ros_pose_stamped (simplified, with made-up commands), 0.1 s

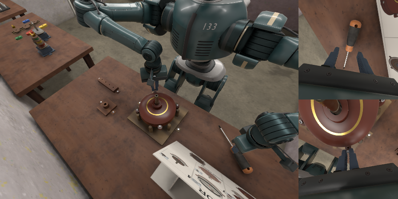R 286 -65 105, 0 0 -100, 71 -70 0, 8. L 300 363 76, -10 5 -99, 81 -58 -12, 50. Base. Camera 604 220 623, -39 -41 -82, -64 77 -8
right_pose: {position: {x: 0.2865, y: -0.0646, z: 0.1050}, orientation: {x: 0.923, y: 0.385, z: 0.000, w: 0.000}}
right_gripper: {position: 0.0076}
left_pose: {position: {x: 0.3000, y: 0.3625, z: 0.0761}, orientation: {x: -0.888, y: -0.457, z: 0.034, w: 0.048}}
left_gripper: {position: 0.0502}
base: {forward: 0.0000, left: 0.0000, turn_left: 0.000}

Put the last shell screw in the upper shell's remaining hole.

right_pose: {position: {x: 0.2865, y: -0.0646, z: 0.1010}, orientation: {x: 0.923, y: 0.385, z: 0.000, w: 0.001}}
right_gripper: {position: 0.0000}
base: {forward: -0.0001, left: 0.0000, turn_left: 0.000}
